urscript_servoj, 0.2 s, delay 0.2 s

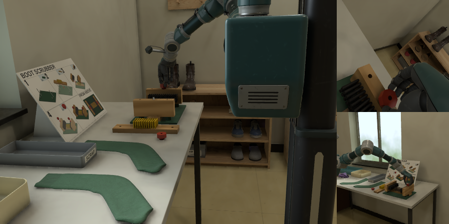R joints -15 119 -26 85 85 -34 73, 436 -659 885, 0 1 -100, 50 -87 -1, 26, tips 15 28 124, 21 71 125, 4 67 125, -12 63 121, -28 66 110. Torso joints 603. Base. Camera 72 806 1176, 22 -94 -27, -97 -22 -5
servoj([-0.2624, 2.0839, -0.4499, 1.4913, 1.4910, -0.5939, 1.2656])
rq_move(187)
set_thumb([0.015, 0.028, 0.124])
set_index([0.021, 0.071, 0.125])
set_middle([0.004, 0.067, 0.125])
set_ring([-0.012, 0.063, 0.121])
set_little([-0.028, 0.066, 0.110])
set_torso([0.603])
set_base([0.000, 0.000, 0.0000])

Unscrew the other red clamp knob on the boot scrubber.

servoj([0.1581, 1.8737, -0.6241, 1.3939, 1.8460, -0.5573, 0.1988])
rq_move(227)
set_thumb([0.018, 0.061, 0.111])
set_index([0.020, 0.050, 0.119])
set_middle([0.005, 0.054, 0.121])
set_ring([-0.012, 0.061, 0.121])
set_little([-0.028, 0.064, 0.110])
set_base([0.000, 0.000, 0.0003])
